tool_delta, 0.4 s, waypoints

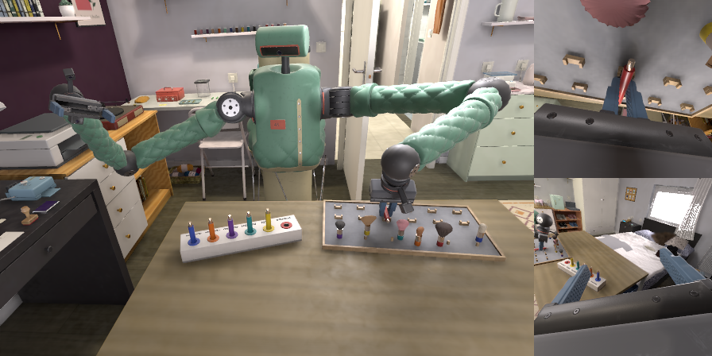R -481 204 805, 66 7 -74, -68 -37 -64, 110. L 321 528 775, 6 93 36, -99 0 17, 12. Base. Camera 555, -2 46 89, 100 5 0

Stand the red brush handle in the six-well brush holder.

R500500500 L490508462501512497488 B500500500
